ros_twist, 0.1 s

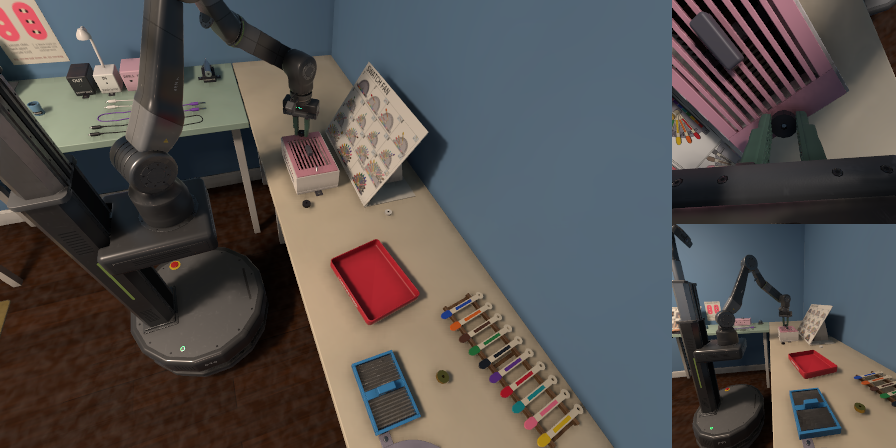R 527 148 96, 0 0 -100, -84 55 0, 24. Base. Camera 255 -737 749, 28 56 -78, 93 -37 7

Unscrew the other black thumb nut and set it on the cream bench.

twist: {linear: {x: -0.001, y: 0.000, z: 0.000}, angular: {x: 0.02, y: -0.07, z: 2.21}}
gripper: {position: 0.000}
cmd_vel: {linear: {x: 0.000, y: 0.000}, angular: {z: 0.00}}
